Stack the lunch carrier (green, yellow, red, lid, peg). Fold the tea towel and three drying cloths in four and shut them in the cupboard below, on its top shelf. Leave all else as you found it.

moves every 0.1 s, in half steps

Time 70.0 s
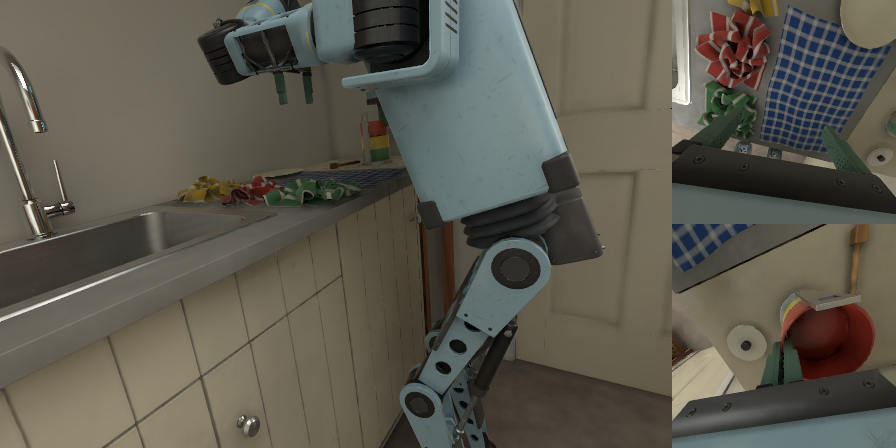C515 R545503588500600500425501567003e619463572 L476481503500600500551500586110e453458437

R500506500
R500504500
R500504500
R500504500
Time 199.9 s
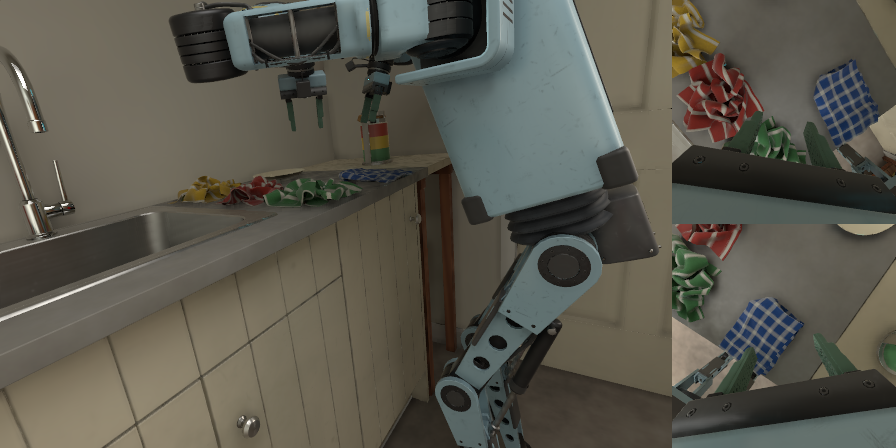C515 R524497525467594494483500599080e604443574 L481498484496594533599500513058e456464396

R498496504500504500500
hold
L500500500500500500500
L500500500
hold
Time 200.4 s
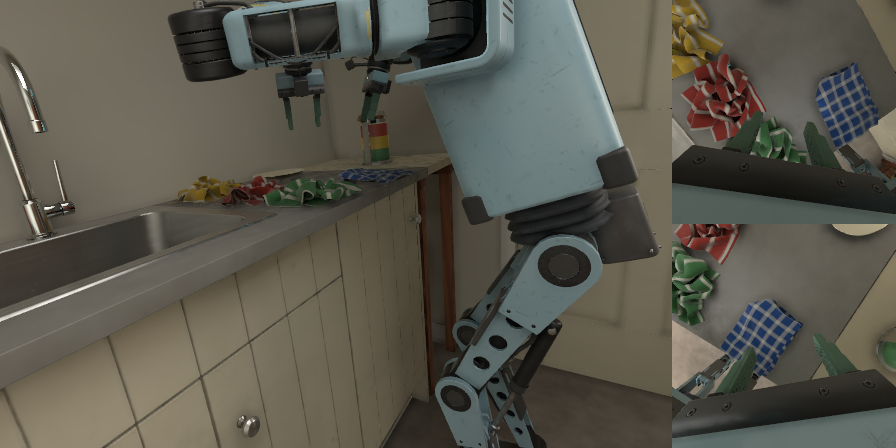C515 R523496525467594495485500599080e604443574 L480498484495594533599500514058e456464395

B494499500
B484498500
B472496500
B460495500
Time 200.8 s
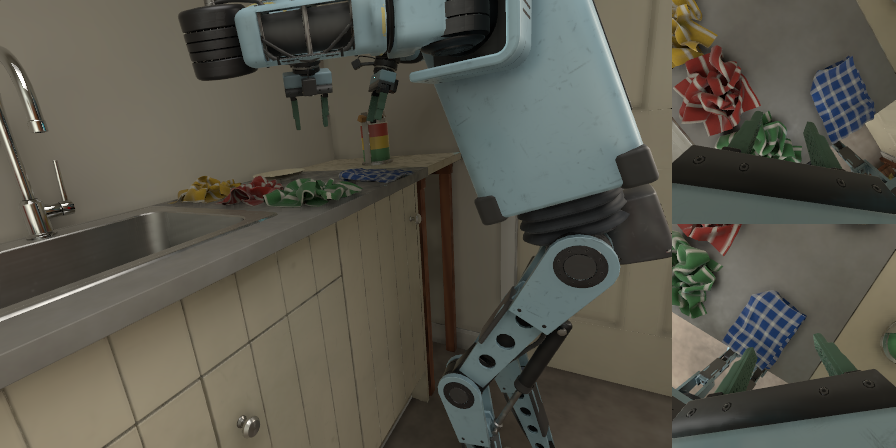C515 R530497521467594495485500599080e609443571 L487498480496594533599500514058e461464393

B451494500
B445493501
B439492501
B436491500
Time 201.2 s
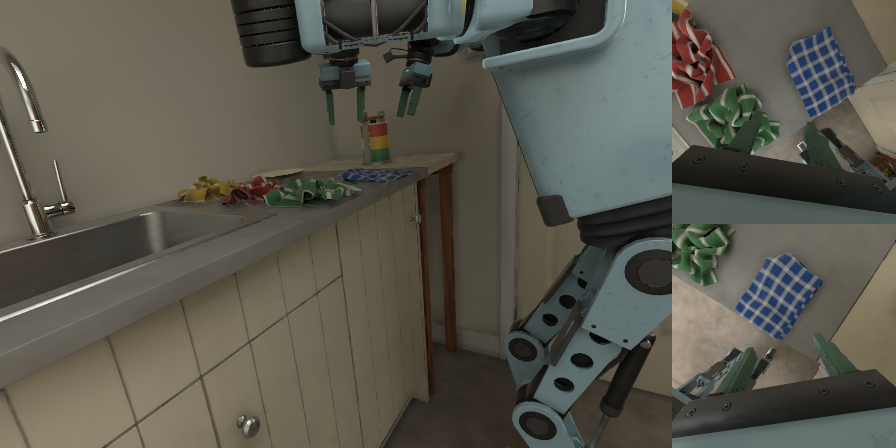C515 R550497511467594495485500599080e630443560 L507498470495594533599500514058e483464381

B436491500
B438492501
B441492501
B447493500
